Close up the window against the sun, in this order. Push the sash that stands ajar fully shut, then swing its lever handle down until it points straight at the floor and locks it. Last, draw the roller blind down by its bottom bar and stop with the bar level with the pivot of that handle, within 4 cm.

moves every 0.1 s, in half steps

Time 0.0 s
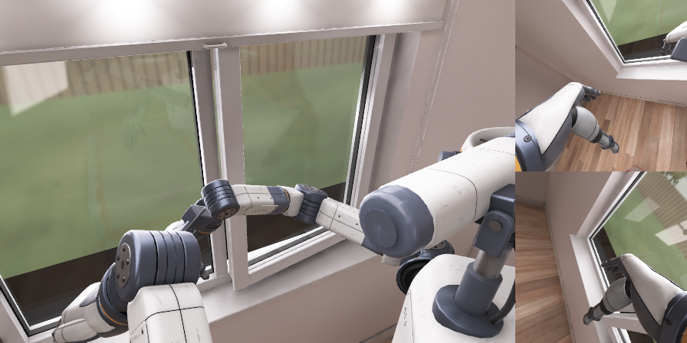C530 R456635380500600500406500533096t515488623i521606624m504606625r487607622l472604602e529614412 L454602317499600501594501466096t515512623i521394624m504394625r487393622l472396602e502581250

Rt500501500i500499500m500499500r500499500l500499500
R501506503496502501500t500512501i500488501m500488500r500488500l500491505
R504514506487506502500t500511501i500487501l500492504
R509524512476512502500t500515501i500487501m500488500r500489500
R513534517464518504500t500513500i500488500m500488500r500489500l501490504
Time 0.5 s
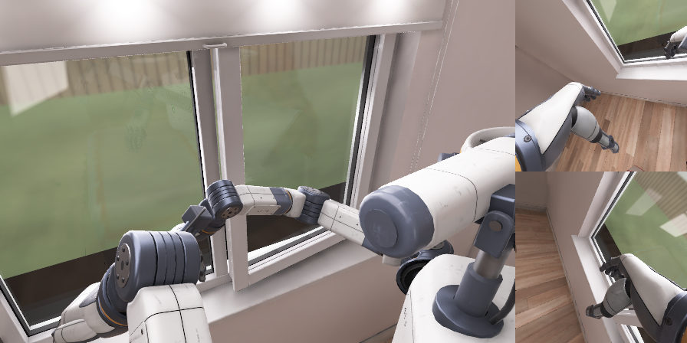C530 R457639381498599487408503539075t515502624i521591626m504593625r488594622l472594608e531617415 L454602316499600501594501466096t515512623i521394624m504394625r487393622l472396602e502581250

R520544522456524505500t500513500i500489500m500488500r500488500l500487502
R527546525449528505500t500512500i500490500m500488500r500488500l500487501
R535544527445530506500t500512500i500489500m500488500r500488500l500490500
R541540527445532506500t500510500i500489500m500488500r500488500l500492499
R546532525446532504500t500503500i500497500m500498500r500493500l500496500
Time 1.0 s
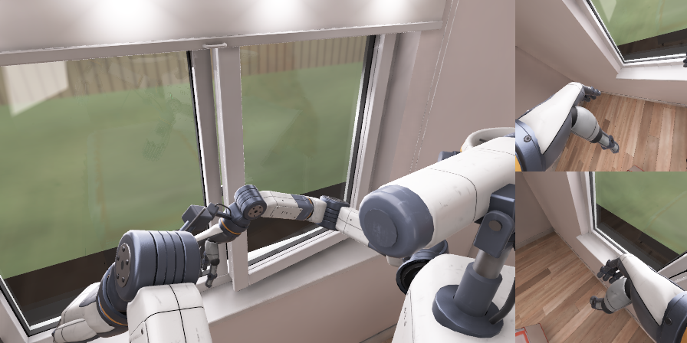C530 R465650387484581444421523557039t515520624i521573626m504574625r488574622l473576609e548632427 L454602317499600501594501466096t515512623i521394624m504394625r487393622l472396602e502581250

R551526524446532504500t501518496i500490498m500495499r500495500l500496500
R555520526446534504500t500503499i500496499m500498499
R555512526448532503500t501517496i500488498m500492499
R556504526446532504500t500494502i500502501m500501501
R556498526446534504500i500504501m500500501
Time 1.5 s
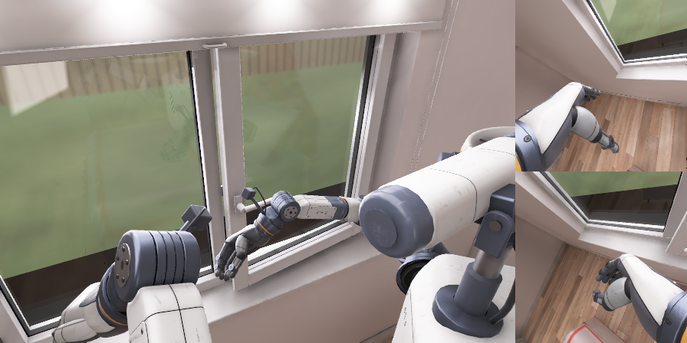C530 R479652393459543420438552559024t516530623i521566625m504571625r488571622l473574609e576637434 L454602317499600501594501466096t515512623i521394624m504394625r487393622l472396602e502581250

R553492530447534505500t499490502
R550486533447534506500
R546480538449534507500
R539478539451534506500
R531478549453538507500
